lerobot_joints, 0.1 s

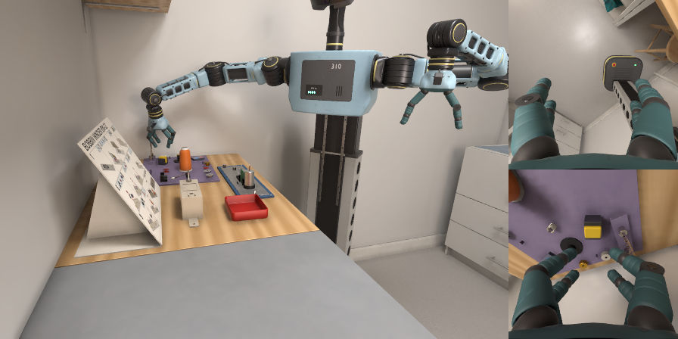R joints 48 88 -68 66 -96 86 -133, 285 -679 104, -32 -12 -94, 37 -93 -1, 43, tips 19 -30 131, 19 30 131, -19 30 131, -19 -30 131. L joints 97 103 -75 137 -75 106 -54, 286 359 293, 0 0 -100, 0 -100 0, 112, tips 19 66 131, 19 -66 131, -19 -66 131, -19 66 131. Torso joints 753. Base. Camera 1278 377 406, -83 -48 -29, -51 86 2
{"right_j1.pos": 47.6, "right_j2.pos": 88.4, "right_j3.pos": -67.8, "right_j4.pos": 65.9, "right_j5.pos": -96.3, "right_j6.pos": 85.9, "right_j7.pos": -132.9, "right_grip.pos": 39, "right_thumb_x.pos": 18.6, "right_thumb_y.pos": -29.8, "right_thumb_z.pos": 131.2, "right_index_x.pos": 18.6, "right_index_y.pos": 29.9, "right_index_z.pos": 130.9, "right_middle_x.pos": -18.6, "right_middle_y.pos": 29.7, "right_middle_z.pos": 130.9, "right_ring_x.pos": -18.6, "right_ring_y.pos": -29.8, "right_ring_z.pos": 130.9, "left_j1.pos": 97.1, "left_j2.pos": 103.2, "left_j3.pos": -75.2, "left_j4.pos": 137.4, "left_j5.pos": -74.7, "left_j6.pos": 105.7, "left_j7.pos": -53.9, "left_grip.pos": 100, "left_thumb_x.pos": 18.6, "left_thumb_y.pos": 66.1, "left_thumb_z.pos": 131.0, "left_index_x.pos": 18.6, "left_index_y.pos": -66.1, "left_index_z.pos": 131.0, "left_middle_x.pos": -18.6, "left_middle_y.pos": -66.1, "left_middle_z.pos": 131.0, "left_ring_x.pos": -18.6, "left_ring_y.pos": 66.1, "left_ring_z.pos": 131.0, "t1.pos": 752.8, "forward.pos": 0.0, "left.pos": 0.0, "turn_left.pos": 0.0}

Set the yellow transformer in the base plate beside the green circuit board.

{"right_j1.pos": 45.4, "right_j2.pos": 86.2, "right_j3.pos": -69.3, "right_j4.pos": 64.1, "right_j5.pos": -96.2, "right_j6.pos": 81.9, "right_j7.pos": -132.2, "right_grip.pos": 39, "right_thumb_x.pos": 18.6, "right_thumb_y.pos": -29.9, "right_thumb_z.pos": 131.2, "right_index_x.pos": 18.6, "right_index_y.pos": 30.4, "right_index_z.pos": 130.7, "right_middle_x.pos": -18.6, "right_middle_y.pos": 29.8, "right_middle_z.pos": 130.9, "right_ring_x.pos": -18.6, "right_ring_y.pos": -29.8, "right_ring_z.pos": 130.8, "left_j1.pos": 97.1, "left_j2.pos": 103.3, "left_j3.pos": -75.2, "left_j4.pos": 137.5, "left_j5.pos": -74.7, "left_j6.pos": 105.7, "left_j7.pos": -53.8, "left_grip.pos": 100, "left_thumb_x.pos": 18.6, "left_thumb_y.pos": 66.1, "left_thumb_z.pos": 131.0, "left_index_x.pos": 18.6, "left_index_y.pos": -66.1, "left_index_z.pos": 131.0, "left_middle_x.pos": -18.6, "left_middle_y.pos": -66.1, "left_middle_z.pos": 131.0, "left_ring_x.pos": -18.6, "left_ring_y.pos": 66.2, "left_ring_z.pos": 131.0, "t1.pos": 752.9, "forward.pos": 0.0, "left.pos": 0.1, "turn_left.pos": 0.0}
